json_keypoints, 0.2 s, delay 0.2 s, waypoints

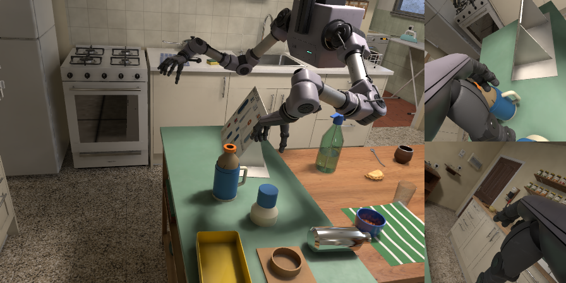R 618 -282 1080, 41 40 -82, 58 58 57, 96, tips 15 -13 123, 26 104 125, 5 106 125, -16 107 122, -40 103 103. L 457 459 1083, 0 0 -100, -24 97 0, 72, tips 15 -3 125, 24 -90 126, 5 -90 125, -15 -91 122, -37 -90 109. Base. Camera 1013 1295 1582, -33 -82 -46, -94 34 8
{"right": {"points": [569.3, -330.1, 1178.7, 584.7, -315.2, 1047.2, 652.0, -248.1, 1113.8], "thumb": [15.0, -12.7, 122.9], "index": [25.8, 104.3, 124.8], "middle": [5.0, 106.4, 124.9], "ring": [-16.1, 106.5, 121.7], "little": [-39.9, 102.6, 102.8]}, "left": {"points": [457.2, 459.2, 1202.9, 445.7, 503.9, 1082.9, 468.0, 414.5, 1082.8], "thumb": [15.4, -3.0, 124.5], "index": [24.4, -90.1, 125.8], "middle": [5.0, -90.3, 125.1], "ring": [-14.7, -90.8, 122.0], "little": [-37.2, -90.3, 108.6]}, "base": [0.0, 0.0, 0.000]}

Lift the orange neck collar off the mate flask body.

{"right": {"points": [569.5, -328.7, 1178.3, 585.0, -314.1, 1046.7, 652.2, -247.0, 1113.2], "thumb": [14.8, -13.5, 123.0], "index": [26.0, 105.8, 125.0], "ring": [-15.9, 105.6, 121.5], "little": [-39.5, 102.3, 103.2]}, "left": {"points": [457.4, 459.6, 1202.8, 445.4, 504.5, 1083.0, 468.5, 415.3, 1082.7], "thumb": [15.5, -2.8, 124.5], "index": [24.5, -90.3, 125.8], "middle": [5.0, -90.8, 125.7], "ring": [-15.0, -90.6, 122.1], "little": [-37.6, -90.2, 108.9]}, "base": [-27.7, 80.8, -0.288]}
